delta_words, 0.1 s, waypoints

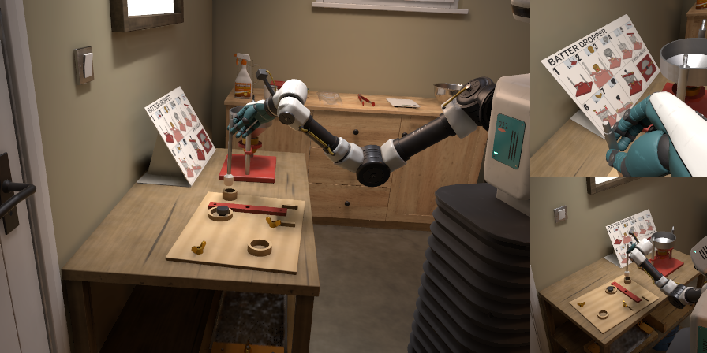R -81 358 1326, -71 69 -15, -21 0 98, 5, tips 14 37 124, 21 58 126, 4 56 125, -13 51 122, -27 53 109. Base. Camera 595, 2 36 93, 100 -5 0

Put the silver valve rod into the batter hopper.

R up 3 close 5t503518493i499488496m500495497r500500500l500501500 B500500500
